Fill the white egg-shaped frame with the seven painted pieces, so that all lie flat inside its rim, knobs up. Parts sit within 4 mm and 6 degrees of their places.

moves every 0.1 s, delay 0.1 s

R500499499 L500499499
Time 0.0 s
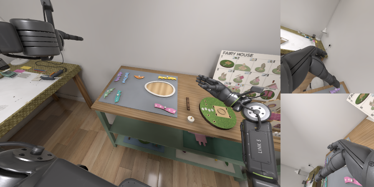C545 R567572341407486535532520593080t513490603i518589604m503590605r489590602l476588586e589614240 L430534360527536589596495473081t513510603i518411604m503410605r489410602l476412586e390506261

B503502501
B512508503
B523515506
B534522508
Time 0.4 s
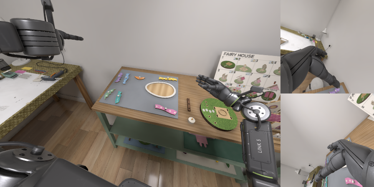C545 R567572342407486535532519593080t513490603i518589604m503590605r489590602l476588586e589614242 L430533360527535590596496473081t513510603i518411604m503410605r489410602l476412586e390506264

R498502505 B542528510
B547532512
B550534513
B550534513
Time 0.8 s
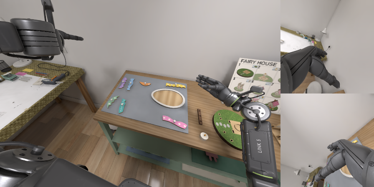C545 R567573341407486535532520593080t513490603i518589604m503590605r489590602l476588586e589614240 L430534360527536589596495473081t513510603i518411604m503410605r489410602l476412586e390506262

B547532512
B541528510
B534523508
B524516506
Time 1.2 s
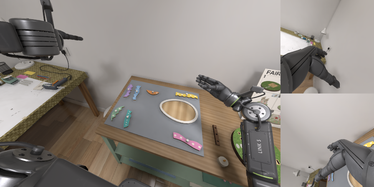C545 R567573341407486535532520593080t513490603i518589604m503590605r489590602l476588586e590614236 L430534359527536589596495473081t513510603i518411604m503410605r489410602l476412586e391506258

B513508504
hold
L502497494
hold
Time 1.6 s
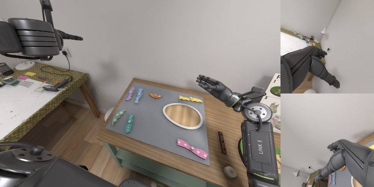C545 R567572340407486535532520593080t513490603i518589604m503590605r489590602l476588586e590614239 L430533359527536589596495473081t513510603i518411604m503410605r489410602l476412586e390506260

hold
hold
hold
hold
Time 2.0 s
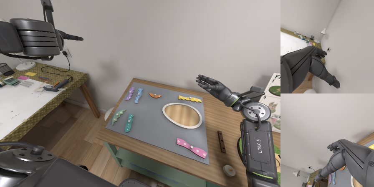C545 R567573341407486535532520593080t513490603i518589604m503590605r489590602l476588586e589614240 L430534360527536589596495473081t513510603i518411604m503410605r489410602l476412586e390506261

hold
hold
hold
hold
